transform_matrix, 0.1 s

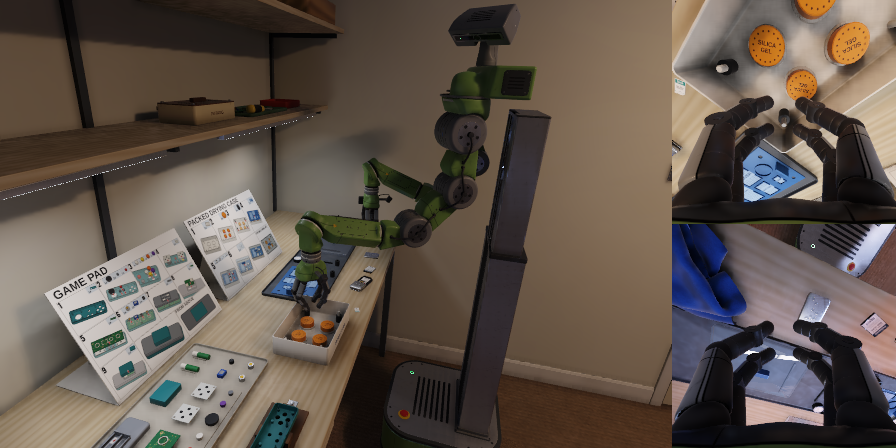R 403 -191 114, 0 0 -100, -40 91 0, 21, tips 18 -18 147, 18 18 147, -18 18 147, -18 -18 147. L 452 395 63, 0 0 -100, 70 72 0, 23, tips 18 20 146, 18 -19 147, -18 -20 147, -18 19 147. Base. Camera 82 1399 730, 27 -90 -35, -95 -30 3
right matrix: -0.915 -0.404 -0.002 0.403 -0.404 0.915 -0.004 -0.191 0.003 -0.003 -1.000 0.114; gripper: 0.021; thumb: 0.018 -0.018 0.147; index: 0.018 0.018 0.147; middle: -0.018 0.018 0.147; ring: -0.018 -0.018 0.147
left matrix: -0.719 0.695 -0.001 0.452 0.695 0.719 -0.003 0.395 -0.001 -0.002 -1.000 0.063; gripper: 0.023; thumb: 0.018 0.020 0.146; index: 0.018 -0.019 0.147; middle: -0.018 -0.020 0.147; ring: -0.018 0.019 0.147
base: 0.000 0.000 0.000

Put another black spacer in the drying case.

right matrix: -0.915 -0.404 -0.002 0.403 -0.404 0.915 -0.003 -0.191 0.003 -0.002 -1.000 0.114; index: 0.018 0.019 0.147; middle: -0.018 0.019 0.147; ring: -0.018 -0.018 0.146
left matrix: -0.751 0.660 -0.001 0.453 0.660 0.751 -0.003 0.386 -0.001 -0.002 -1.000 0.092; gripper: 0.025; thumb: 0.018 0.021 0.146; index: 0.018 -0.020 0.147; middle: -0.018 -0.020 0.146; ring: -0.018 0.020 0.147
